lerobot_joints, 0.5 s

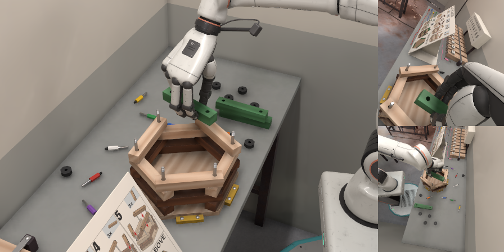R joints 20 3 97 6 89 -111, 544 -55 221, -5 -8 -100, 54 84 -9, 24, tips 22 43 176, 34 89 178, 9 88 178, -14 60 80, -31 59 72. Torso joints 404. Base. Camera 424 879 969, 11 -75 -65, -99 -15 0
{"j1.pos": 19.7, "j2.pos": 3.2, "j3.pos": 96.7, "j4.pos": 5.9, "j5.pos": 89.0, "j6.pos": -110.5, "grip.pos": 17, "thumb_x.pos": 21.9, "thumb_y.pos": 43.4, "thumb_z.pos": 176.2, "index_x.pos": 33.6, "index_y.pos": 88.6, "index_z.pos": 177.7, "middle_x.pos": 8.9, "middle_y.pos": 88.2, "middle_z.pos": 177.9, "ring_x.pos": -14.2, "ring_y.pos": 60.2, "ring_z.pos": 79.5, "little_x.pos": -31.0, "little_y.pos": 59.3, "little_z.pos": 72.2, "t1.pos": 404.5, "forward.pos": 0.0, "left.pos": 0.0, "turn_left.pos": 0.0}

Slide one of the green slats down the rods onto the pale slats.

{"j1.pos": 2.6, "j2.pos": 5.8, "j3.pos": 95.6, "j4.pos": 11.0, "j5.pos": 67.7, "j6.pos": -79.2, "grip.pos": 6, "thumb_x.pos": 25.6, "thumb_y.pos": 80.7, "thumb_z.pos": 162.3, "index_x.pos": 30.8, "index_y.pos": 70.0, "index_z.pos": 170.9, "middle_x.pos": 7.8, "middle_y.pos": 69.4, "middle_z.pos": 169.7, "ring_x.pos": -14.4, "ring_y.pos": 60.6, "ring_z.pos": 79.1, "little_x.pos": -30.4, "little_y.pos": 59.3, "little_z.pos": 72.2, "t1.pos": 404.5, "forward.pos": -0.1, "left.pos": 0.1, "turn_left.pos": 0.0}
